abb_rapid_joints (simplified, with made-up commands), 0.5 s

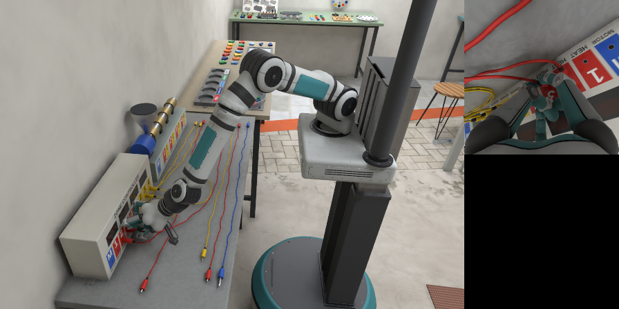R joints -38 56 91 82 -26 -51, 681 352 47, 70 -1 -72, 72 0 70, 38, tips 0 28 100, 7 -5 146, 16 22 107, -17 21 107, -11 -7 147. Torso joints 736. Base. Camera 290 1095 872, 9 -82 -56, -99 -11 0
MoveAbsJ [-38.1,56.4,90.6,81.5,-26.0,-50.8], v10, fine, tool0;
g_MoveTo 38.2;
Set_thumb [0.0,27.9,99.7];
Set_index [7.4,-5.1,145.5];
Set_middle [15.7,21.6,107.4];
Set_ring [-16.7,20.9,107.5];
Set_little [-10.7,-6.6,146.7];
Set_torso [736.1];
Set_base [0.0,0.0,0.0];

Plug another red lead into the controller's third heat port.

MoveAbsJ [-38.9,55.5,93.0,77.8,-27.5,-46.0], v30, fine, tool0;
g_MoveTo 38.5;
Set_thumb [0.0,27.8,100.2];
Set_index [-1.9,-3.5,141.4];
Set_middle [16.0,21.4,107.8];
Set_ring [-16.3,21.5,107.9];
Set_little [1.0,6.6,137.5];
Set_base [0.7,0.0,-0.1];
